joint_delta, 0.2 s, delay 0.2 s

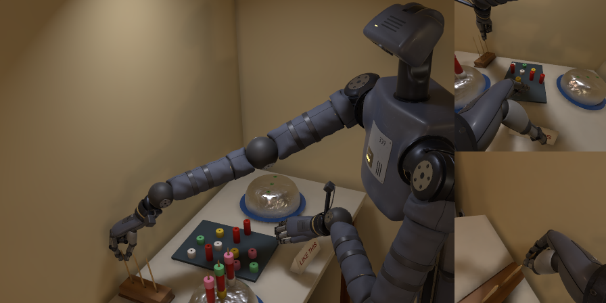R joints 61 5 -45 29 26 -39 31, 793 -152 943, 13 10 -99, 99 -10 12, 0, tips 15 41 125, 16 57 126, 4 54 125, -10 40 66, -22 39 60. L joints 22 11 -87 111 -11 -58 100, 271 -197 926, -15 -65 -75, -98 22 0, 96, tips 15 12 123, 21 -106 124, 4 -106 125, -13 -107 122, -28 -104 102. Torso joints 827. Camera 559 1065 1907, -6 -88 -48, -99 11 -7

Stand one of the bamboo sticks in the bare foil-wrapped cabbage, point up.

R473531498584484461529501t499502499i500499499m500499500r500501500l501499500 L500499500500500499500500
